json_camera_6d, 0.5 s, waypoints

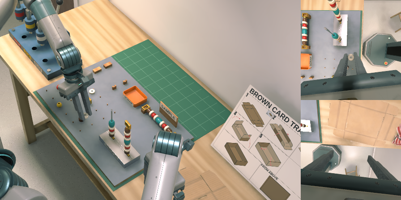R 31 292 1375, -6 68 74, 54 64 -54, 128. L -245 54 1748, 14 78 60, -67 52 -53, 23. Base. Camera 1480, 5 -67 -74
{"right": {"position": [0.031, 0.292, 1.375], "rotation": [0.837, -0.370, 0.403, 0.544, 0.638, -0.545], "gripper": 0.128}, "left": {"position": [-0.245, 0.054, 1.748], "rotation": [0.728, 0.332, -0.600, -0.671, 0.523, -0.525], "gripper": 0.023}, "base": [0.000, 0.000, 0.000]}

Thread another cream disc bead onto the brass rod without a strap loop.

{"right": {"position": [0.031, 0.292, 1.375], "rotation": [0.837, -0.370, 0.403, 0.544, 0.638, -0.544], "gripper": 0.128}, "left": {"position": [-0.151, 0.017, 1.676], "rotation": [0.727, 0.331, -0.601, -0.672, 0.522, -0.526], "gripper": 0.000}, "base": [0.000, 0.000, 0.000]}
